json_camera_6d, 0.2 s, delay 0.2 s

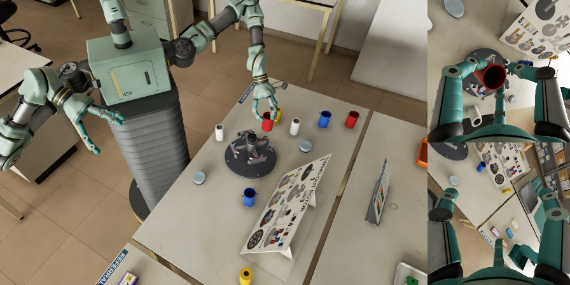R -320 -41 920, 76 58 30, -10 56 -82, 142, tips 0 -82 147, 71 41 147, -71 41 147. L 243 -113 1278, 26 93 26, 27 19 -94, 46, tips 0 26 144, 30 -14 145, -30 -13 146. Base. Camera 1159, -4 -63 -78
{"right": {"position": [-0.320, -0.041, 0.920], "rotation": [0.642, -0.593, -0.485, -0.102, 0.562, -0.821], "gripper": 0.142, "thumb": [0.000, -0.082, 0.147], "index": [0.071, 0.041, 0.147], "middle": [-0.071, 0.041, 0.147]}, "left": {"position": [0.243, -0.113, 1.278], "rotation": [0.927, -0.319, 0.196, 0.266, 0.192, -0.945], "gripper": 0.046, "thumb": [0.000, 0.026, 0.144], "index": [0.030, -0.014, 0.145], "middle": [-0.030, -0.013, 0.146]}, "base": [0.000, 0.000, 0.000]}

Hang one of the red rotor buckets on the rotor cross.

{"right": {"position": [-0.320, -0.041, 0.920], "rotation": [0.642, -0.593, -0.485, -0.102, 0.562, -0.821], "gripper": 0.142, "thumb": [0.000, -0.082, 0.147], "index": [0.071, 0.041, 0.147], "middle": [-0.071, 0.041, 0.147]}, "left": {"position": [0.210, -0.096, 1.315], "rotation": [0.969, -0.214, 0.122, 0.169, 0.223, -0.960], "gripper": 0.031, "thumb": [0.000, 0.026, 0.143], "index": [0.018, -0.010, 0.142], "middle": [-0.018, -0.010, 0.142]}, "base": [0.000, 0.000, 0.000]}
